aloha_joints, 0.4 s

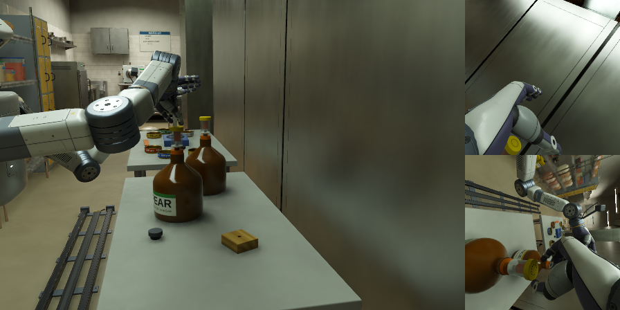R joints 96 12 -70 79 104 -65 -64, 562 127 319, 48 28 -83, -50 87 0, 25, tips 15 19 124, 15 74 125, 6 44 74, -10 40 65, -21 39 59. L joints 34 37 7 112 27 -44 85, 643 367 420, 83 -56 0, -52 -77 -36, 96, tips 15 12 123, 21 -106 124, 4 -106 125, -13 -107 122, -28 -104 102. Torso joints 566. Camera 462 -1131 479, 22 95 -21, 97 -22 0
[0.598, 0.650, 0.117, 1.955, 0.468, -0.771, 1.490, 1.00, 0.015, 0.012, 0.123, 0.021, -0.106, 0.124, 0.004, -0.106, 0.125, -0.013, -0.107, 0.122, -0.028, -0.104, 0.102, 1.671, 0.217, -1.215, 1.387, 1.818, -1.134, -1.108, 0.26, 0.015, 0.019, 0.124, 0.015, 0.074, 0.125, 0.006, 0.044, 0.074, -0.010, 0.040, 0.065, -0.021, 0.039, 0.059, 0.566]

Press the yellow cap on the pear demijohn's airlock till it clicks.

[0.597, 0.650, 0.117, 1.955, 0.468, -0.771, 1.491, 1.00, 0.015, 0.012, 0.123, 0.021, -0.106, 0.124, 0.004, -0.106, 0.125, -0.013, -0.107, 0.122, -0.028, -0.104, 0.102, 1.666, 0.218, -1.215, 1.383, 1.818, -1.134, -1.115, 0.19, 0.015, 0.023, 0.124, 0.015, 0.068, 0.125, 0.006, 0.044, 0.074, -0.010, 0.040, 0.066, -0.021, 0.039, 0.060, 0.566]
